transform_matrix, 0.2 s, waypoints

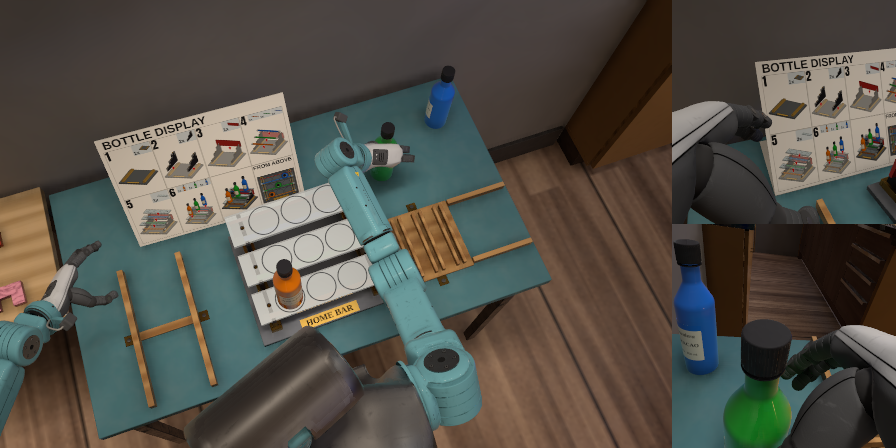R 631 -406 144, 47 -24 -85, -46 -89 0, 84, tips 15 -3 125, 21 96 125, 4 96 125. L 495 249 271, -2 -65 -76, -100 2 0, 92, tips 18 -23 124, 24 -129 111, 4 -132 118. Base. Camera -9 -17 1493, 35 -15 -93, -37 -93 1
right matrix: 0.754 -0.457 0.471 0.631 -0.387 -0.889 -0.244 -0.406 0.531 0.001 -0.848 0.144; gripper: 0.084; thumb: 0.015 -0.003 0.125; index: 0.021 0.096 0.125; middle: 0.004 0.096 0.125
left matrix: -0.017 -1.000 -0.017 0.495 -0.761 0.024 -0.648 0.249 0.648 0.002 -0.762 0.271; gripper: 0.092; thumb: 0.018 -0.023 0.124; index: 0.024 -0.129 0.111; middle: 0.004 -0.132 0.118
base: 0.000 0.000 0.000

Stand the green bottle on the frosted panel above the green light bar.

right matrix: 0.752 -0.460 0.472 0.643 -0.389 -0.888 -0.245 -0.412 0.532 0.000 -0.847 0.127; thumb: 0.015 -0.003 0.124
